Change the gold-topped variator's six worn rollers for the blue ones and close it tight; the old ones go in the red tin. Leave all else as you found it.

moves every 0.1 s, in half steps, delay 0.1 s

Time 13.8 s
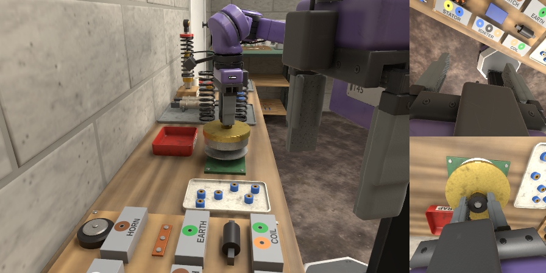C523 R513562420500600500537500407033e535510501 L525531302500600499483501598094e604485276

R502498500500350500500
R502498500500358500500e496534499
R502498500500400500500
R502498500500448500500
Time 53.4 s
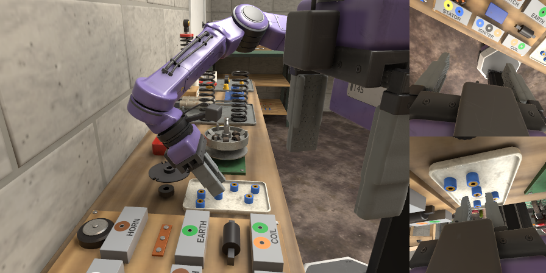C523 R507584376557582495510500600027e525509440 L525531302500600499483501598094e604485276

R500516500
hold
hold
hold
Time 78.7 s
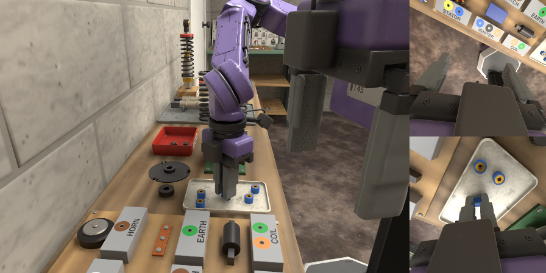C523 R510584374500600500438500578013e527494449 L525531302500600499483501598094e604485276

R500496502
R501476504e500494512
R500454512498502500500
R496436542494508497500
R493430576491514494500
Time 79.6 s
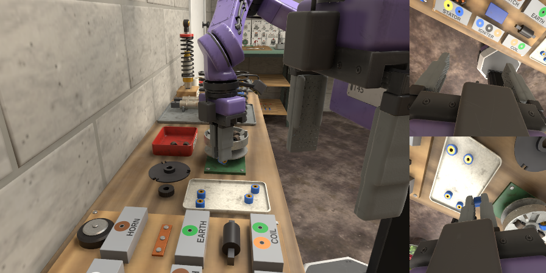C523 R508567393503600492447509584013e532486476 L525531302500600500483500598094e604485276

R489446620488520489500e550504630
R489468616490518490500e548518618
R494508584493514493500e531526580
R497544548497508495500
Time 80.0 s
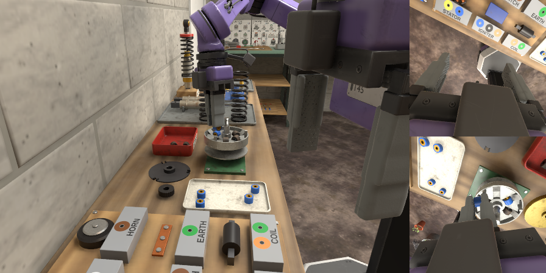C523 R506560415507598483458518589013e539488497 L525531302500600499483501598094e604485276

R498554518
R499544504
R500524500
hold
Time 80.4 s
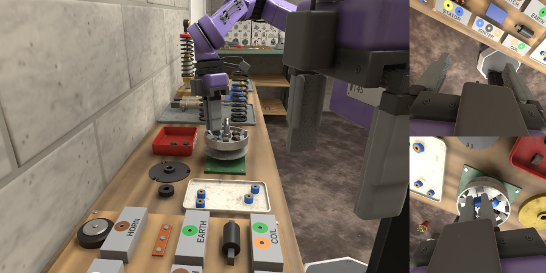C523 R505567417508598483460519590013e539491498 L525531302500600500483500598094e604485276

hold
hold
hold
R500504500
R500506502
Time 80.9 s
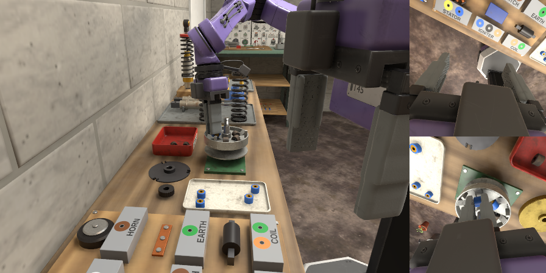C523 R505568417508598483460519590013e539491498 L525531302500600499483501598094e604485276

R500508502
R499506504
R497504504
R499504504502500500500
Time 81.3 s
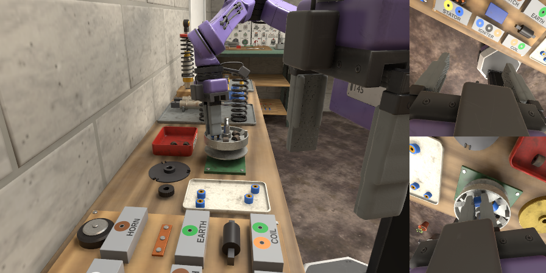C523 R505569417508598483460519590013e539492498 L525531302500600499483501598094e604485276

R500504502509500504500
R502504500518500510500
R502504498526500513500
R503504496526500511500e489472453
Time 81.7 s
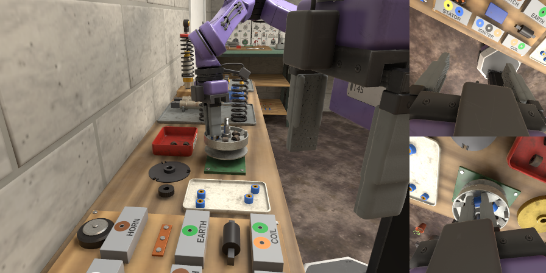C523 R505570417505599489459512591013e538488494 L525531302500600499483501598094e604485276

R503504496519500508500
hold
R500500500
hold
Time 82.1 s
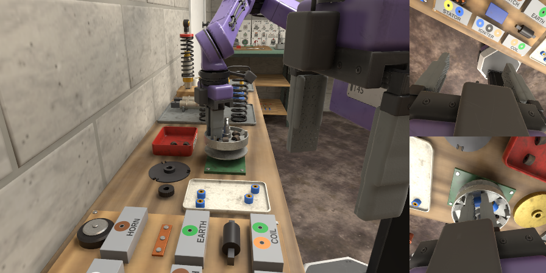C523 R506570417500600500459500591013e537486489 L525531302500600499483501598094e604485276

hold
R500500500500500500510
R500500500500500500505
hold
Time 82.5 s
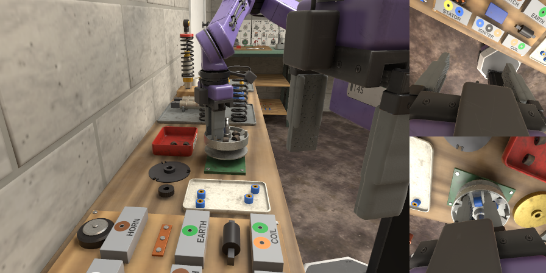C523 R506570417500600500459500591018e537486489 L525531302500600499483501598094e604485276

R502496500500498500500
R502480498500490500500
R505462495500474500500
R512462490500444500500e501502506
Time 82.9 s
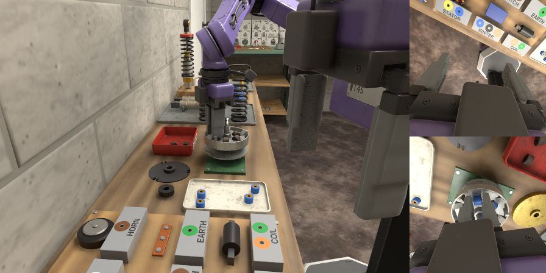C523 R506567417500600500454500589018e537485490 L525531302500600499483501598094e604485276

R520472483500416500500e495514507
R524486480500396500500e489524506
R525490478500390500500e487526502
R524494482500398500500e488526500
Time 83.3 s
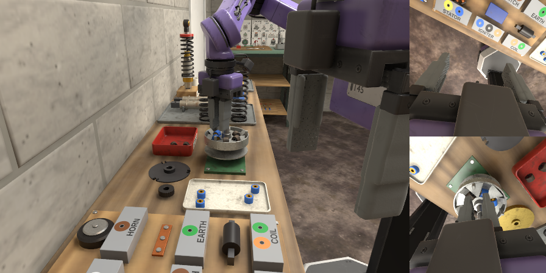C523 R510563413500600500410500544018e536488491 L525531302500600499483501598094e604485276

R519498485500412500500e488522498
R514506491500440500500e490518498
R507514493500466500500e490518498
Re494510499
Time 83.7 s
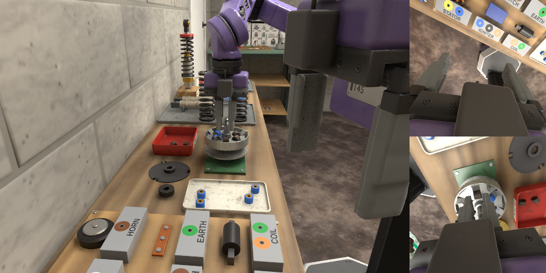C523 R512564411500600500401500512018e534492491 L525531302500600499483501598094e604485276

hold
hold
R502502500
hold
R500502500
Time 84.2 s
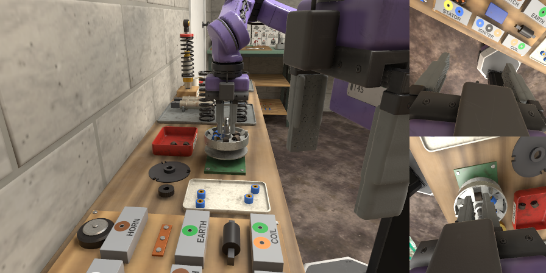C523 R512565411500600500401500510018e534492491 L525531302500600499483501598094e604485276

R500512500500502500500
R500522498500504500500
R500526498
R500524500
